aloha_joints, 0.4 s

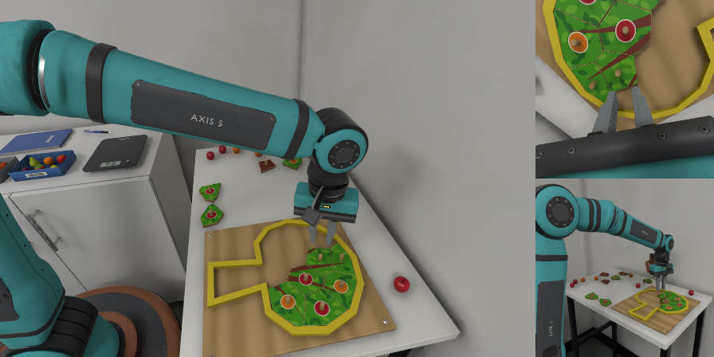R joints 30 4 106 -1 70 -67, 598 -311 53, -2 -1 -100, -61 79 0, 22. Base. Camera 299 -536 483, 48 64 -60, 78 -62 -4
[0.519, 0.077, 1.853, -0.018, 1.217, -1.171, 0.20, 0.000, 0.000, 0.000]

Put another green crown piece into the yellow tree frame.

[0.291, 0.168, 1.739, -0.085, 1.248, -1.364, 0.20, 0.000, 0.000, 0.000]
